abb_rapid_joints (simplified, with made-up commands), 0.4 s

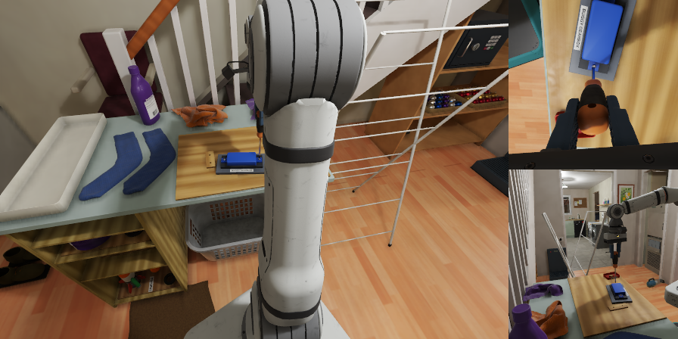R joints 28 11 94 -1 75 76, 483 -227 199, -2 -1 -100, 97 -23 -1, 27. Torso joints 323. Camera -7 106 567, 60 -38 -70, -53 -85 0
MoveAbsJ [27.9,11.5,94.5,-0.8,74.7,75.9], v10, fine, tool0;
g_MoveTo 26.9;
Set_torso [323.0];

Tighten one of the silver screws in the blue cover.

MoveAbsJ [28.0,11.6,94.4,-0.5,74.4,26.1], v10, fine, tool0;
g_MoveTo 17.5;
